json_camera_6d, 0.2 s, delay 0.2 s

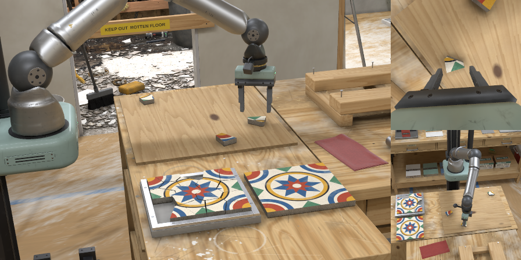R 175 -65 1889, 4 93 38, -98 -4 21, 66. Base. Camera 723, -5 -92 -38
{"arm": {"position": [0.175, -0.065, 1.889], "rotation": [-0.208, 0.377, -0.903, -0.977, -0.038, 0.209], "gripper": 0.066}, "base": [0.000, 0.000, 0.000]}

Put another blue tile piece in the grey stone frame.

{"arm": {"position": [0.176, -0.061, 1.891], "rotation": [-0.209, 0.379, -0.902, -0.977, -0.037, 0.210], "gripper": 0.066}, "base": [0.000, 0.000, 0.000]}
